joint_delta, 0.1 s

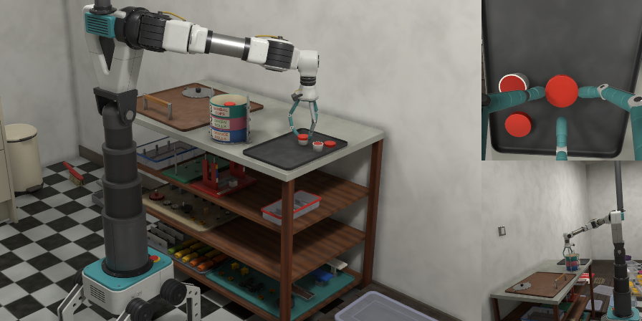R joints 75 52 -94 85 81 -73 -25, 612 -379 45, 0 0 -100, 50 87 0, 48, tips 0 -32 199, 27 16 199, -24 14 199. Torso joints 428. Base. Camera -1442 -1841 995, 69 61 -39, 66 -75 0

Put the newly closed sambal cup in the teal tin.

R540510512571510447550485t500502500i498496499m500500500 B500500500
